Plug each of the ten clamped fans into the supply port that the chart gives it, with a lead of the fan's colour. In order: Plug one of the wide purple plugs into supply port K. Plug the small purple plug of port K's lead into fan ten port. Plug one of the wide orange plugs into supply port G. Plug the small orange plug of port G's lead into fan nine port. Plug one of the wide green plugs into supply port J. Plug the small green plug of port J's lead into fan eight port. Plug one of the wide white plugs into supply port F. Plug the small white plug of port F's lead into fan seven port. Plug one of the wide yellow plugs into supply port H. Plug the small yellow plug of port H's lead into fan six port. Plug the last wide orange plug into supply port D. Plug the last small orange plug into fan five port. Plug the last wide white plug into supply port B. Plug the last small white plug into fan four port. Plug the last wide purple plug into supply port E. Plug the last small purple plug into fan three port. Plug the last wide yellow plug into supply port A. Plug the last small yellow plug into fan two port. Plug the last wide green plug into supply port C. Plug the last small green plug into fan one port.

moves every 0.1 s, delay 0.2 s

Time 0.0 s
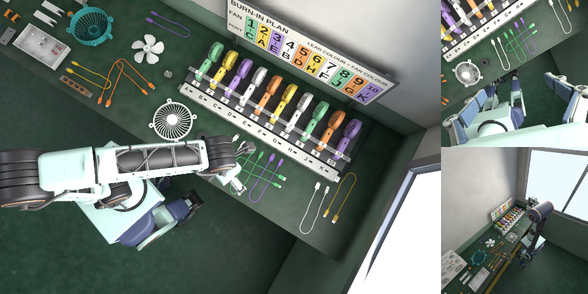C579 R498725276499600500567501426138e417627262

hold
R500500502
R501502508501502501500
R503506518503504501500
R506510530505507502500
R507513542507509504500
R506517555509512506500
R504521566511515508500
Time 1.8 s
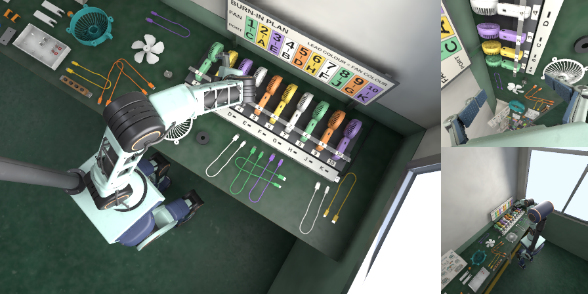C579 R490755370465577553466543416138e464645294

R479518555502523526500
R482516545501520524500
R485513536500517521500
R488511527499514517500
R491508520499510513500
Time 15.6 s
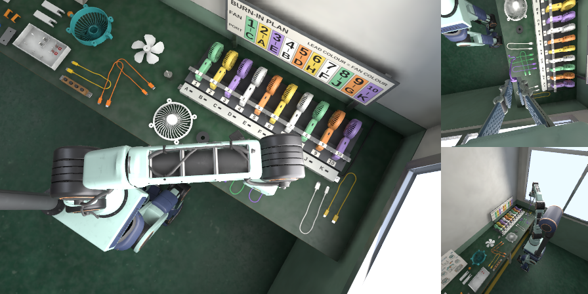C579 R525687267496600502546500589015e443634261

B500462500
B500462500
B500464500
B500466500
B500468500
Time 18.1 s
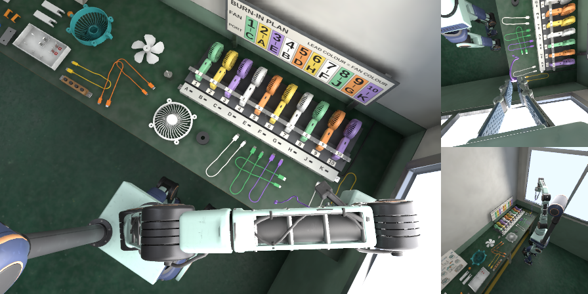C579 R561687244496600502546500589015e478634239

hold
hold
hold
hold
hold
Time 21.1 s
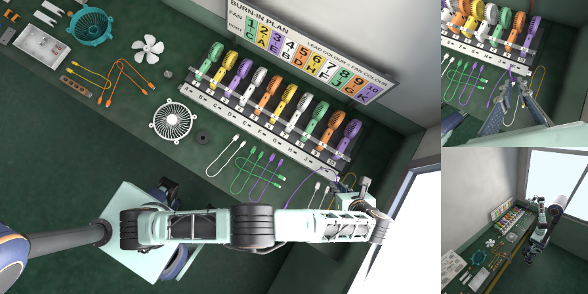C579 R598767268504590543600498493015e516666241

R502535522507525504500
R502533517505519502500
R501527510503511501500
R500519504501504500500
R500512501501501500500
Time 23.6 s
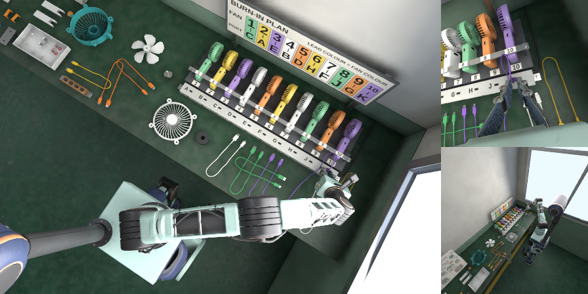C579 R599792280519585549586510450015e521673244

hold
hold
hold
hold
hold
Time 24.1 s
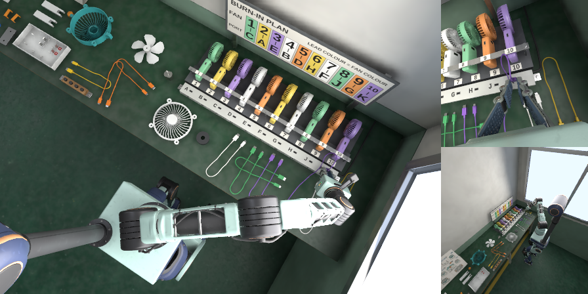C579 R599792280519585549586510450015e521673244

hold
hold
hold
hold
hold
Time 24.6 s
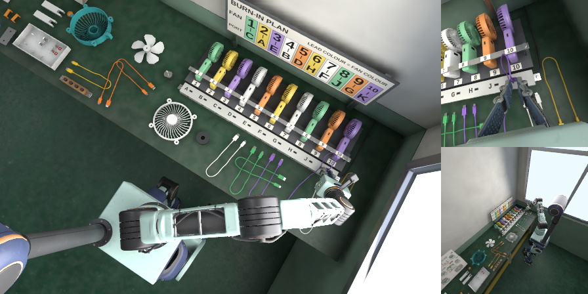C579 R599792280519585549586510450015e521673244

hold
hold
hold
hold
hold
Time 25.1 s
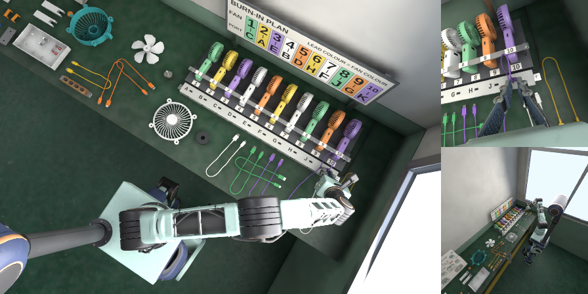C579 R599792280519585549586510450015e521673244

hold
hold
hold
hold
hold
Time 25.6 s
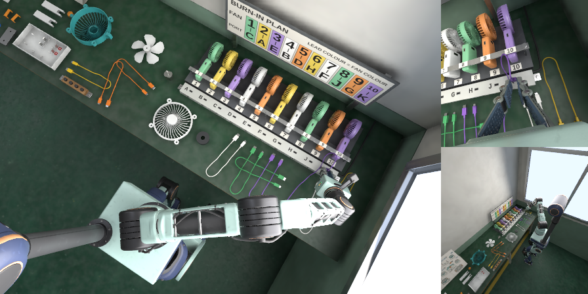C579 R599792280519585549586510450015e521673244

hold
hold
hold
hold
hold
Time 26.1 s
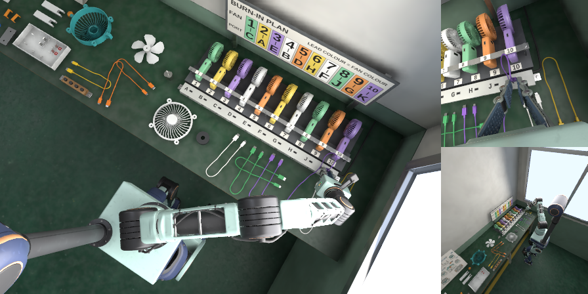C579 R599792280519585549586510450015e521673244

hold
R502502498
R505504496
R505505498501500500500
R504505501
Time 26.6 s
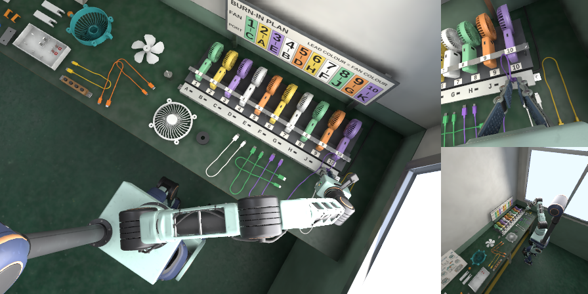C579 R599792280519585549586510450015e521674243

R501504502
R499504501
R499506500
R499510500
R500512500
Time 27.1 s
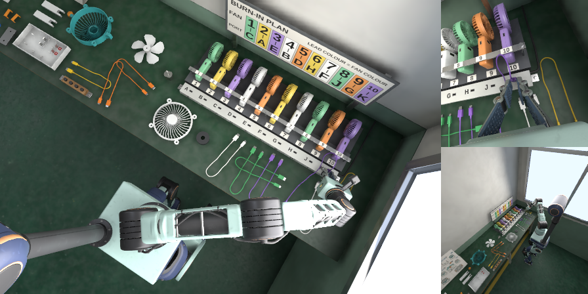C579 R601794280519584550586510450015e522676243

R499514500
R499513501
hold
R499504501
R499499500
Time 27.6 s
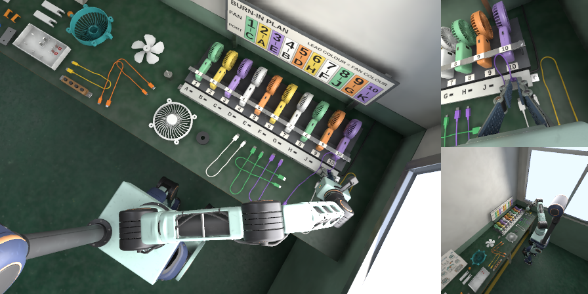C579 R601796280520584551586509450015e523677242

R499498500
hold
R499498500
hold
hold
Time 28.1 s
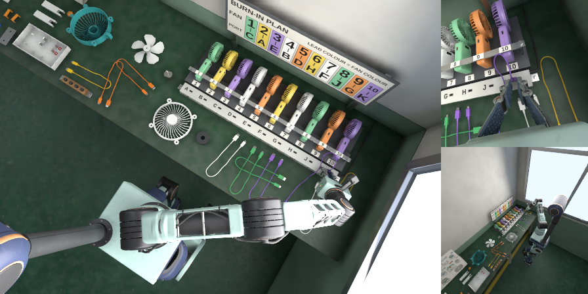C579 R601796280519585550586510450015e523677243

hold
hold
hold
hold
hold
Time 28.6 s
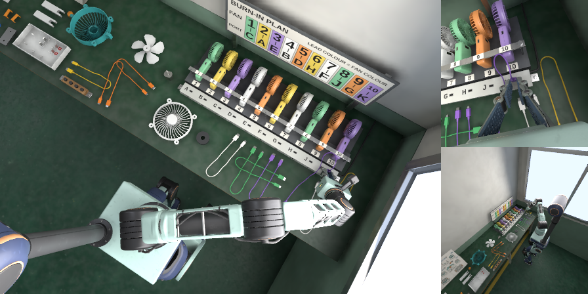C579 R601796280519585550586510450015e523677243

hold
hold
hold
R498498500500500500534
hold
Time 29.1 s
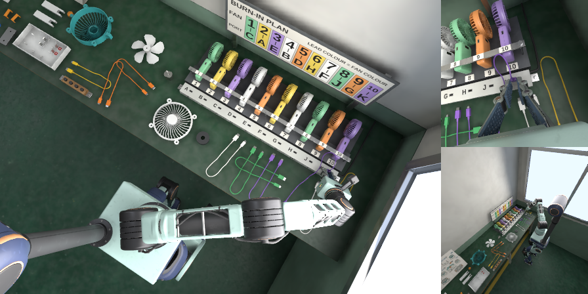C579 R601796280519585550586510450015e523677243

R499498500
hold
hold
hold
R500497499
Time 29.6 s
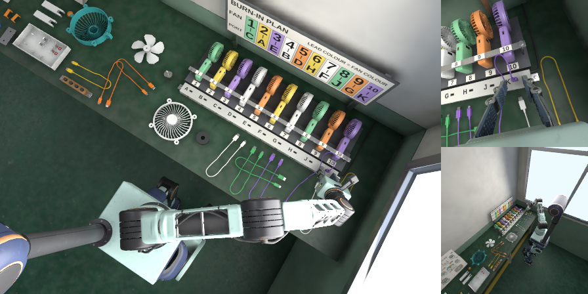C579 R601795280519585550586510450049e523676243

R498486495
R495473490499500501500
R486466483493501505500
R475470479487503511500
R466483477480505517500
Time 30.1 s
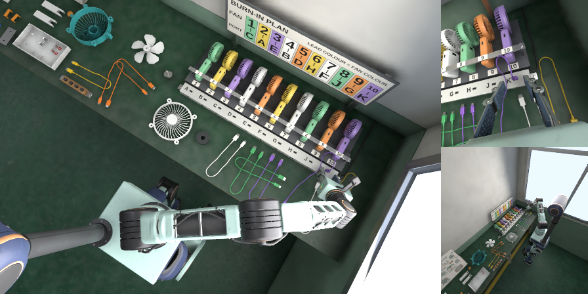C579 R599787277518586548586510450049e518668244

R459496476474506523500
R458502477471506526500e496516550
R458502479470506526500
R460502484469506525500
R463502489469507524500
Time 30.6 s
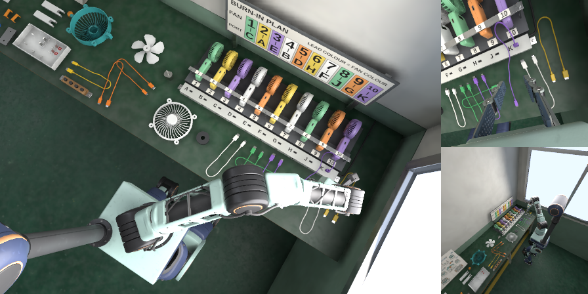C579 R580781264487599509576515437049e513669265

R465502495468507523500
R467503498469507523500
R474512500474507519500
R481522498480506516500
R491523497489503509500
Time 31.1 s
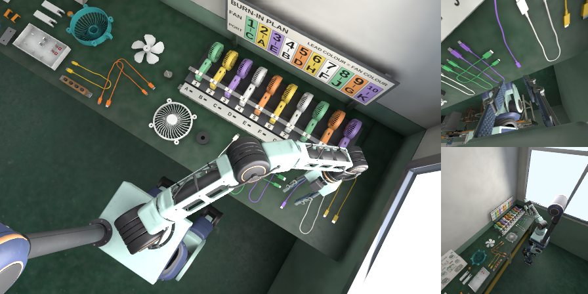C579 R561782260447576463562504422049e519697279

R496519497
R499512499
R500507500
R501503500
hold
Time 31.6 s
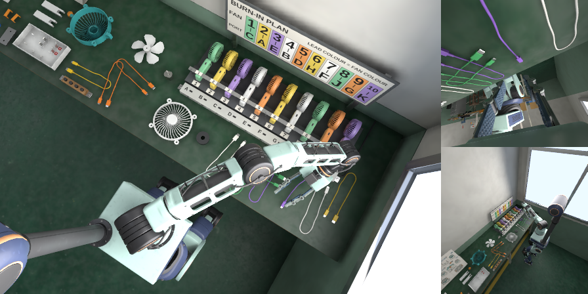C579 R558791259438564455559500419049e522710278

hold
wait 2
R504503495498489502481
R509507491497479504500
R510517491497477504500
R508524492497481502500
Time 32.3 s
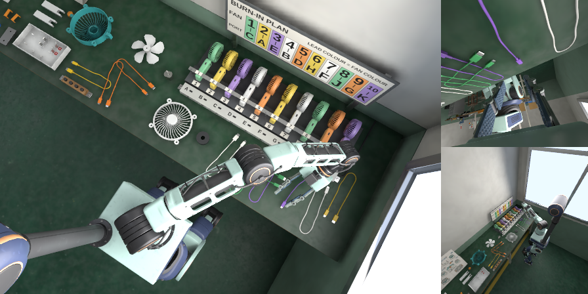C579 R559792258442563448567500425045e521713280

R504524495498490501500
R502520499500496500500
R501513500
R500507500
hold
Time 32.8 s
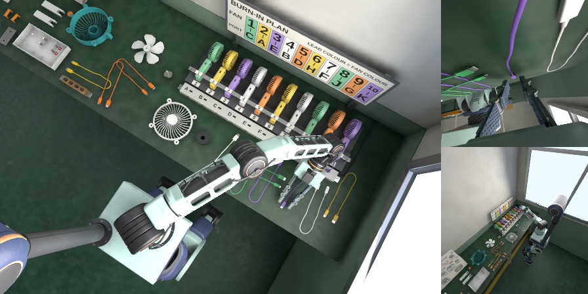C579 R562803255453559434581501442030e519721283

hold
R500500501
hold
hold
hold
R500500500500500500470
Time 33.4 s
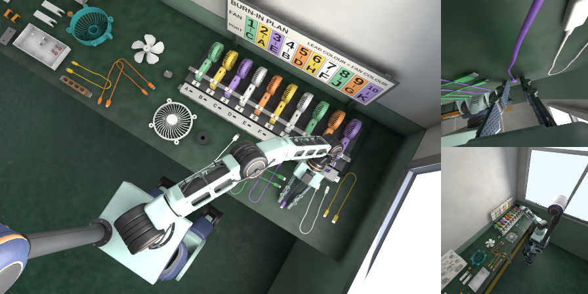C579 R562804255453559435582500442030e519721283

hold
hold
hold
hold
hold
R500491500
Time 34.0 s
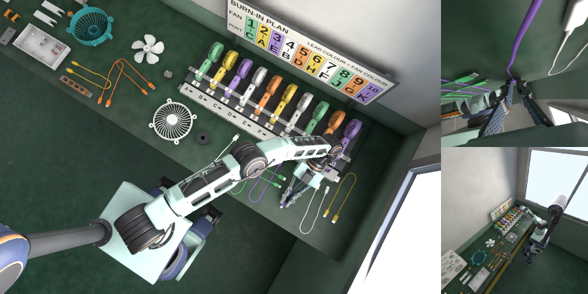C579 R562804255453559435582500442011e519721283

R500476500
R502462502501502499500e494470506
R504453505503505497500
R509449511507510494500
R515445517512516489500
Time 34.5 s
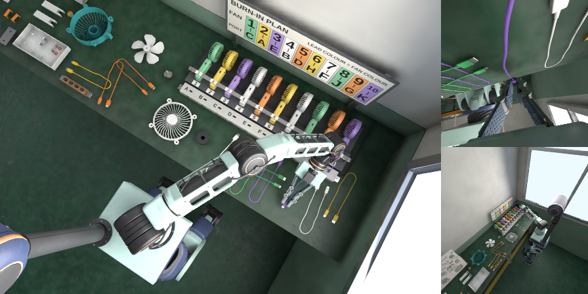C579 R562792256453561436580500441011e518709285

R520444522514521484500
R523443526515524481500
R525443528514525479500
R525444528513524478500
R526443528510525476500e478455493
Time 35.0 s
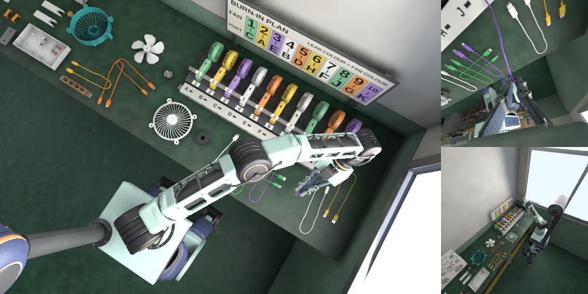C579 R572763267457585469555498417011e517684275

R526444527508524475500e473459500
R529448529505525473500
R531455530503525472500
R537469534501526471500
R542488536499526471500
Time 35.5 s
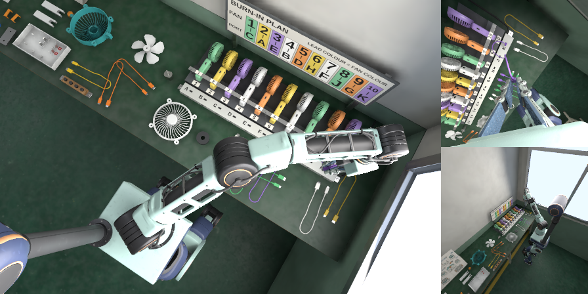C579 R587733282494600495510496401011e503663275

R546509537496525473500
R548525537495523474500
R543537535494520477500
R535544531494517481500
R523549526494512485500
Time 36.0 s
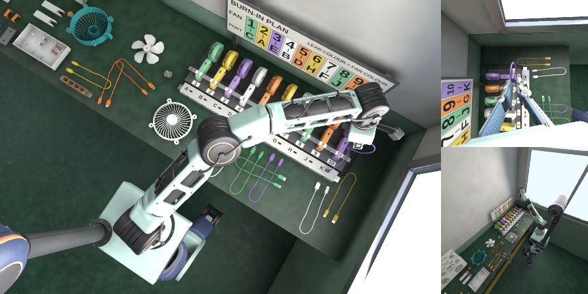C579 R610734301537591483462498407011e500675291

R511551518496507491500
R500550512498503495500
R494549508
R492547506
R493541504e495519511
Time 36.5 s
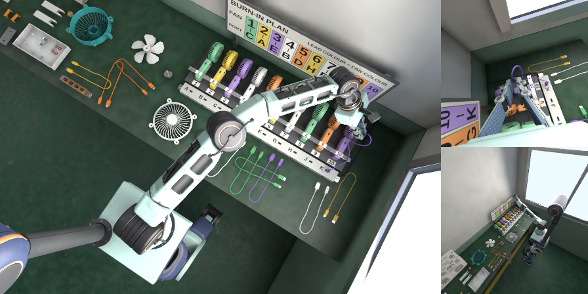C579 R617759312549581469447500415011e501696301

R495535502
R497527502
R499519500
R500511500
R500506500
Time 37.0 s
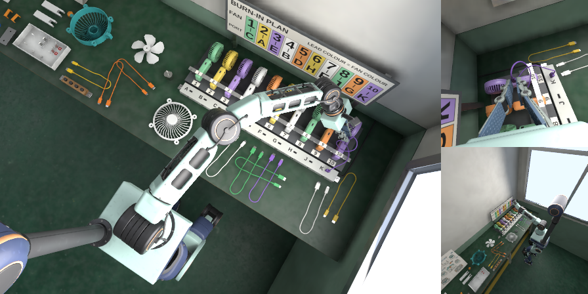C579 R615778313550581469447500415011e499704304

R500503500
hold
hold
hold
hold
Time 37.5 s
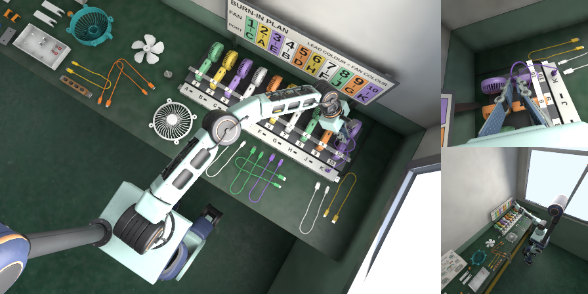C579 R615781313550581469447500415011e500705304

R500500500
hold
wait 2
R501503498500501498500
R502506495500501497500
R503507495
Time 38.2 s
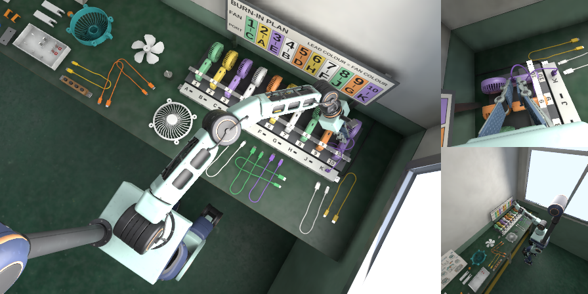C579 R615781313550581469446501416011e499705305

R503505497
R501504499
R500505500
R500507500
R500510500
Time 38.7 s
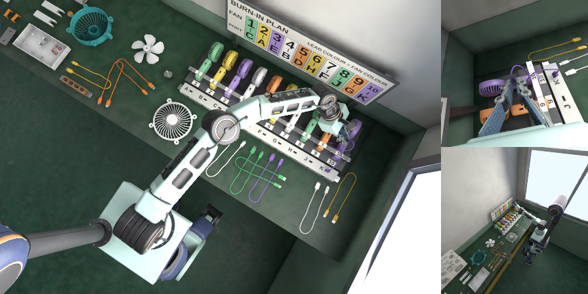C579 R616783312552580469446502416011e499706305

R500513500
R500515500
hold
R500510500
R500505500
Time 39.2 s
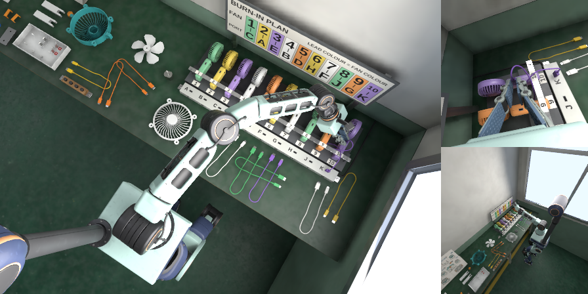C579 R616785312553579468446502416011e499708305

R500500499
R500498499
hold
hold
R500499500499500500519
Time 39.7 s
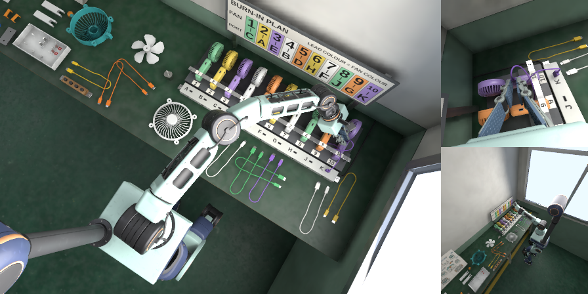C579 R616785311551580469446502416011e499707305

hold
hold
hold
R498492501
R495478503
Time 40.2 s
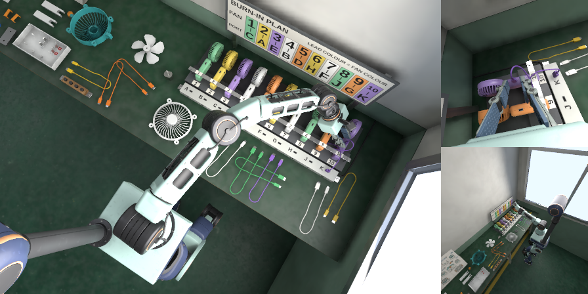C579 R616784311551580468446501416030e500707305

R490465505501500500500
R483459508502499502500
R471464510504496506500
R455474512506493511500
R442482514508490515500e471446495
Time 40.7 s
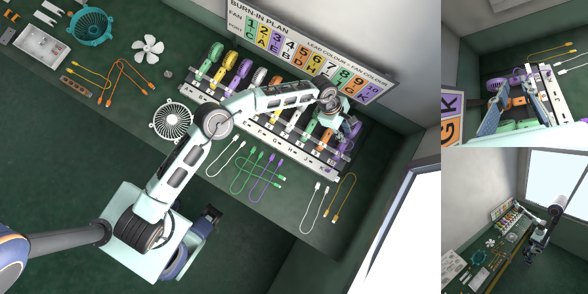C579 R608768315549583473449502414030e492692307

R437488516509489518500e475450488
R436491517509489520500e481456483
R436491516508488520500
R434491516507488520500
R435491515506488521500
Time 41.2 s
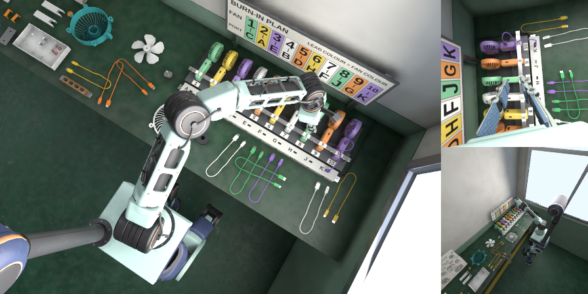C579 R575761323524597495467504406030e478665300

R434492516505487521500
R436494515504487520500
R433495515503486520500
R434496514502486520500
R434498514501485519500
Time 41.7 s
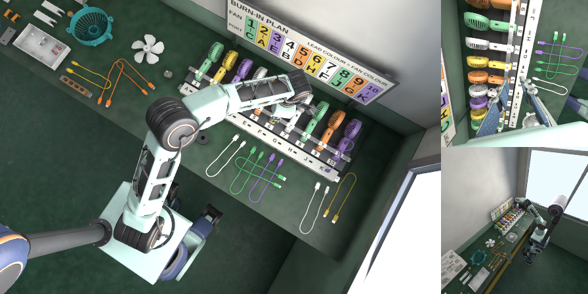C579 R540757331489599506489504401030e474654292

R436500512500485518500e494501504
R435501512499484517500
R435504511498483515500
R434506510497482514500
R434507510496482513500
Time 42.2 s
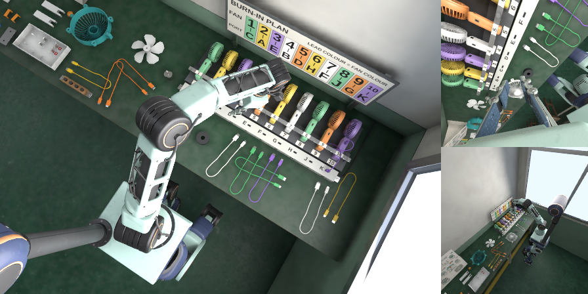C579 R504756338459591497517505402030e469653293

R436508510496482512500
R435510509495481511500
R436512508495480509500e479516521
R436514507495480507500
R437515507495480506500
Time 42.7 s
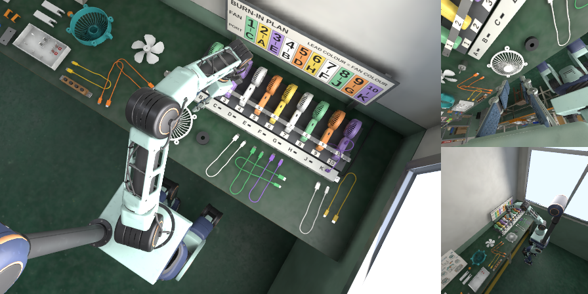C579 R468761343447580473550504414030e461659302

R438515507494480506500
R438516507494480505500
R436517507494479504500
R435516507494479504500
R437516507493480504500
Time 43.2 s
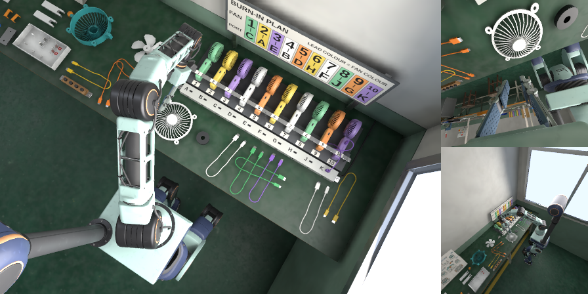C579 R434769346456570445579502439030e447672314

R441515506494482503500
R450513505495484502500
R460510503496488502500
R472508502497491501500
R485504502498495501500
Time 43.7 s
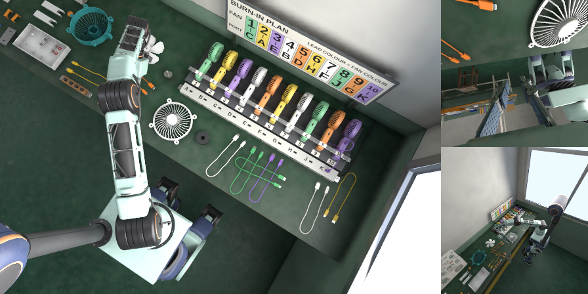C579 R405777349475561425595500468030e430696322

hold
hold
hold
hold
R500500500 B500502500
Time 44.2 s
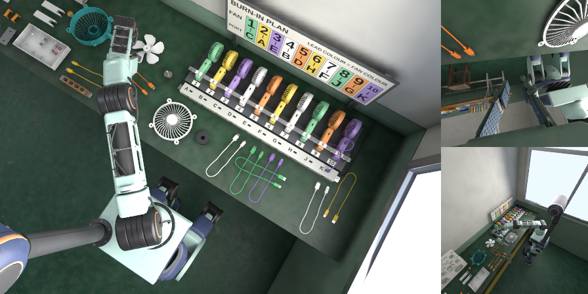C579 R401778350478560423596500472030e427701323

B500507500
B500514500
B499521500
B499527500
B499531500
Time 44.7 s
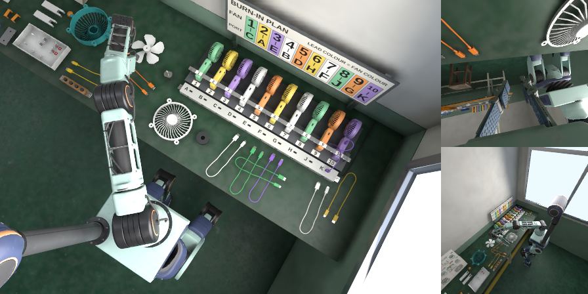C579 R397778352477560423596501472030e423701326

B499533500
B499533500
B499531500
B499529500
B499524500
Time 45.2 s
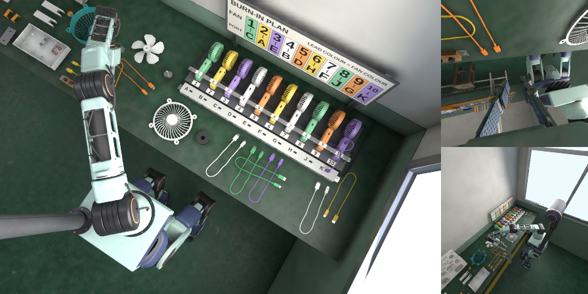C579 R382778361477560423596500472030e408701335

B500519500
B500511500
hold
hold
hold
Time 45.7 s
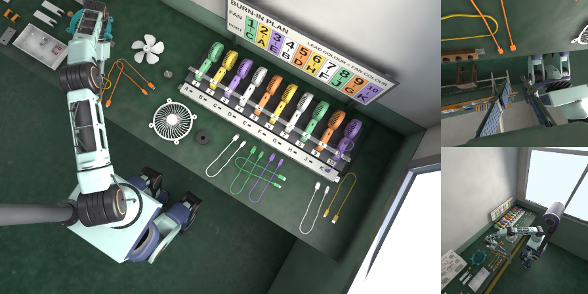C579 R374778366478560423596500472030e400701339

hold
hold
R502511499
R503523499
R504527499
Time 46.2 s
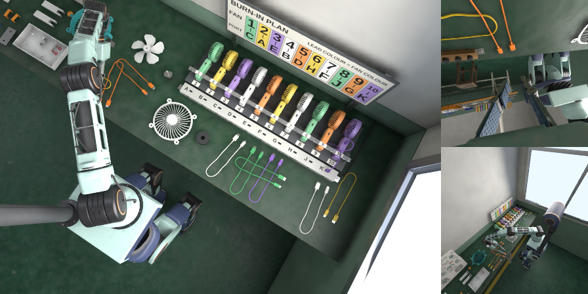C579 R375779365477560423596501472030e401702339

R503524499
R502517499
R501511499501500499500
R501506500
R500503500
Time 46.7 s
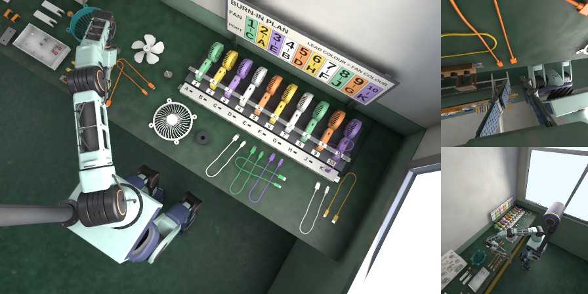C579 R376790365478560423596500472030e401709340

hold
R500501500
hold
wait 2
R505514500
R508527500
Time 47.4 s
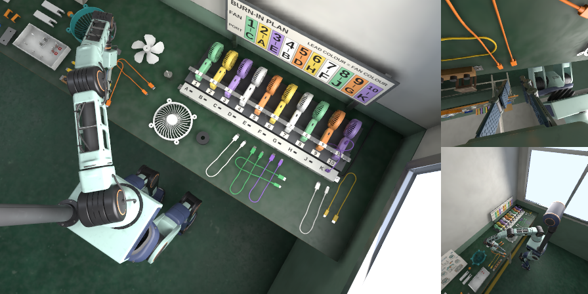C579 R376791365478560423596500472030e401709340

R507529500
R502521500
R500513500500500500500
R500507500
hold
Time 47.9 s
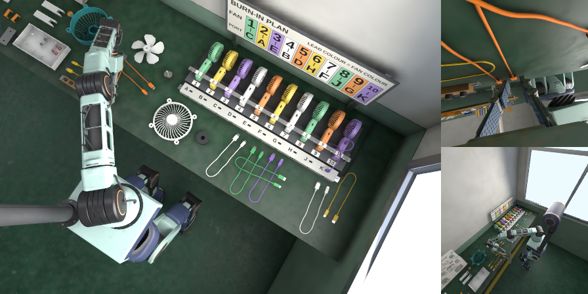C579 R379803365478560423596500472030e403720341

hold
hold
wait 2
R500500500500500500470
hold
hold
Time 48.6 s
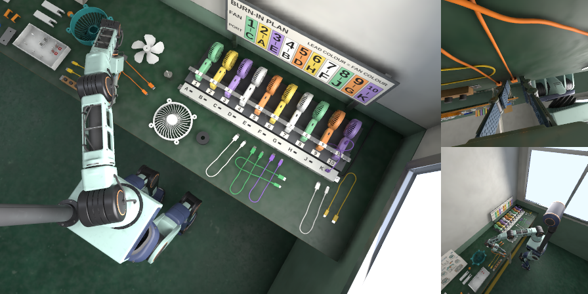C579 R379804365478560423596500472030e403721341

hold
hold
hold
hold
hold
